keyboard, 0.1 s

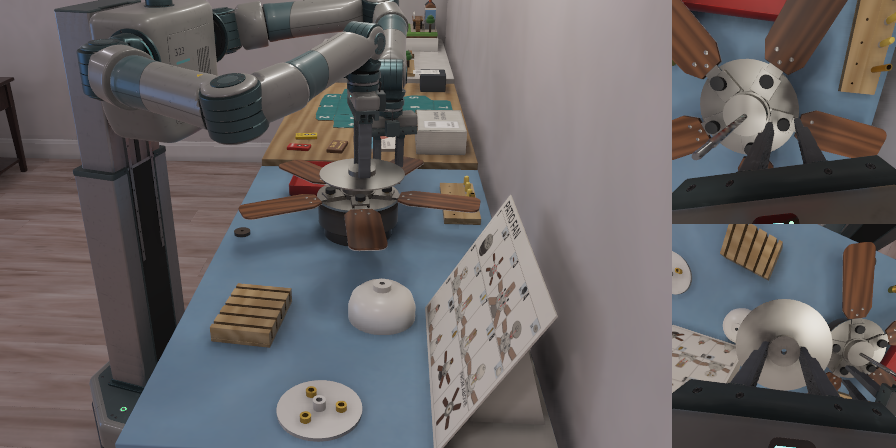R 49 500 1333, -1 100 0, -11 0 99, 57. L 120 617 1558, 0 100 0, 99 0 16, 38. Base. Camera 771, -1 43 90, 100 1 0

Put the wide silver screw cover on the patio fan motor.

R> d4 r8 w20 x10 L> d11 r16 w19 q6
